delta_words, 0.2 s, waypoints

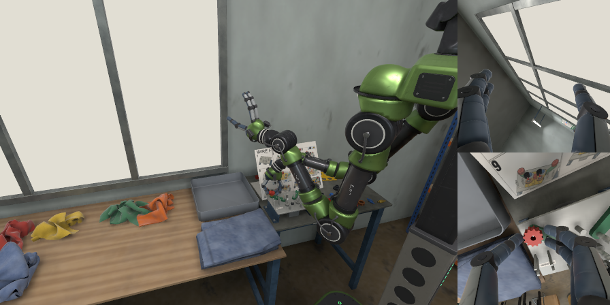R 234 817 1121, 1 100 0, 100 -1 0, 33, tips 0 -26 146, 12 25 147, -12 25 147. L 35 293 966, -58 -62 53, -46 79 41, 126, tips 0 75 145, 12 -74 147, -12 -74 147. Base. Camera 924, 0 45 89, 100 1 0

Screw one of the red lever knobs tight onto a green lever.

R away 1 ccw 30 open 1t500500500i500500500m500500500 L right 0 tipaway 0i500500500m500500500 B500500500
